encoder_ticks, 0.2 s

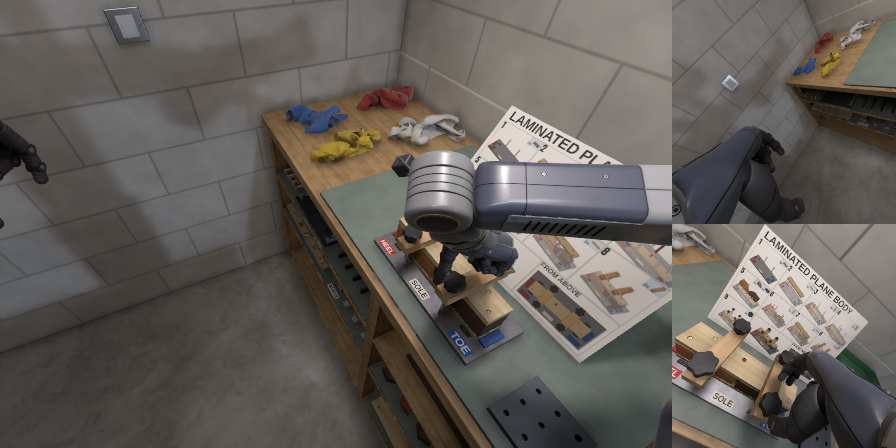R joints 36 105 -93 112 79 -110 139, 421 -204 170, 0 0 -100, 39 -92 0, 49, tips 14 15 124, 24 78 125, 7 79 125, -10 41 62, -22 39 56. L joints 89 97 -49 103 95 -92 18, 402 383 341, 0 0 -100, -100 0 0, 44, tips 15 -6 124, 15 -87 125, 6 -44 74, -10 -40 66, -21 -39 59. Torso joints 590. Base. Head 0 46. Camera 114 2 592, 69 0 -72, 0 -100 0
2461,3237,987,3326,2946,792,3629,49,14,15,124,24,78,125,7,79,125,-10,41,62,-22,39,56,3062,3147,1490,3222,3134,998,2254,44,15,-6,124,15,-87,125,6,-44,74,-10,-40,66,-21,-39,59,590,0,0,2048,2047,2571

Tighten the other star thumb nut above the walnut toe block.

2536,3213,1028,3377,2863,828,3464,48,15,15,124,24,79,125,7,79,125,-10,41,65,-21,39,57,3061,3148,1490,3221,3134,998,2254,44,15,-6,124,15,-87,126,6,-44,74,-10,-40,65,-21,-39,59,590,0,0,2048,2047,2571
